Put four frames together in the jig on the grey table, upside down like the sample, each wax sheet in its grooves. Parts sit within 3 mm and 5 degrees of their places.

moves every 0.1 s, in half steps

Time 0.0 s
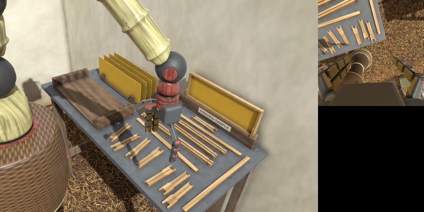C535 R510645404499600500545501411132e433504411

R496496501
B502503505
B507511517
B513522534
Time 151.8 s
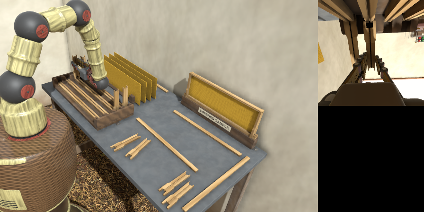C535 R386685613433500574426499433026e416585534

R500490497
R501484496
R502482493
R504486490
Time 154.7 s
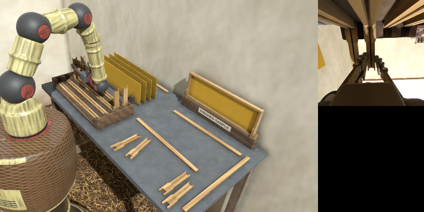C535 R386690613433500574426499433026e417588535

hold
hold
R500496497500500500514
hold
hold
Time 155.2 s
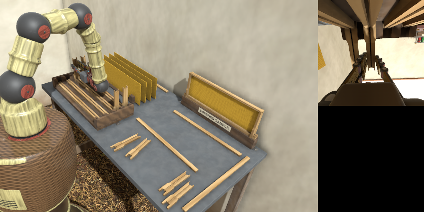C535 R386690613433500574426499433029e417589535

hold
hold
hold
hold
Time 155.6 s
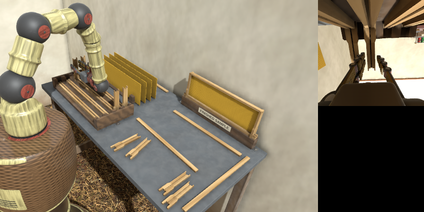C535 R386690613433500574426499433040e417588535

hold
R512484483
R529468466
R540444452
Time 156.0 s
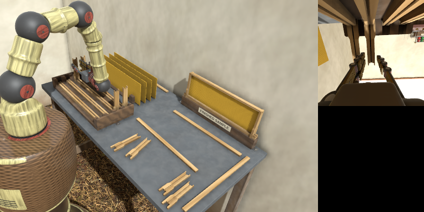C535 R390686608433501574426499433040e419586532

R547426446499500499500
R549416441489504489500
R552420436475510477503
R560442422464514468500
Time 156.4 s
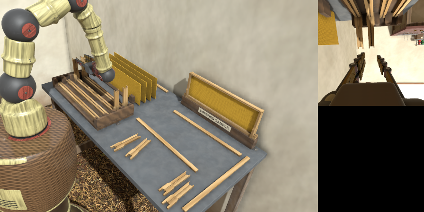C535 R401670595438517577422499437040e419564514

R569468408455516465500
R575486402450518465500
R578494402447520465500
R579496401447522468500
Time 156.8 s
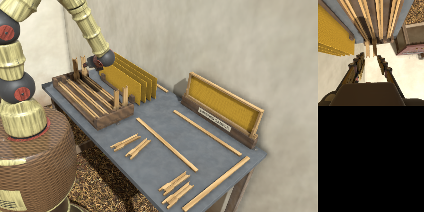C535 R417667574458557570414499450043e406542489

R581496399448524470500
R582496398449526474500
R582494398451530478500
R582494398452536482500
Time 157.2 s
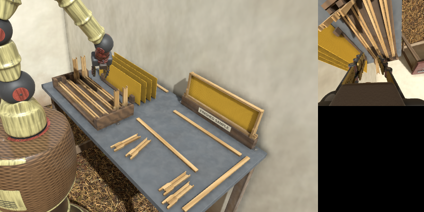C535 R435667552483584551405499469043e393531475

R582494398454540487500
R579494398459544492500
R581494396465548495500
R581494396467554498500
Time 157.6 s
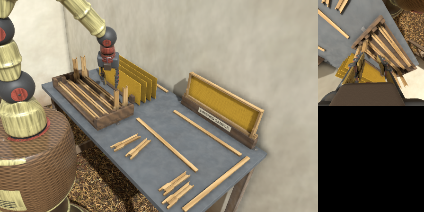C535 R452666530499596529400499503043e389527470

R578498396473558501500
R579504398476560504500
R578514399477562505500
R575530402479560507500
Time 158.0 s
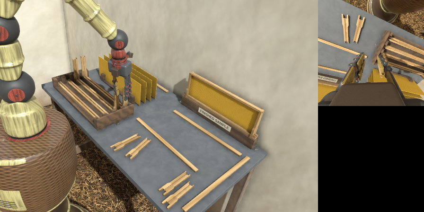C535 R468668509504599512411498546043e394527470

R569550408480556508500
R558574422484546507500
R545592440487536504500
R527600459491524503500
